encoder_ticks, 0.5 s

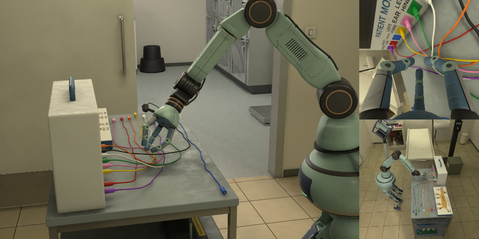R joints 9 29 106 83 40 64, 586 60 84, 50 55 -67, -58 -37 -73, 24, tips 0 -20 147, 17 10 147, -17 10 147. Torso joints 272. Base. Camera 446 1472 621, 3 -95 -30, -100 -2 -1
2153,2376,3254,2995,2503,2778,24,0,-20,147,17,10,147,-17,10,147,272,0,0,2048

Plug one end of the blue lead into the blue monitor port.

2140,2325,3351,2889,2601,2634,24,0,-19,147,17,10,147,-17,10,147,272,0,0,2048
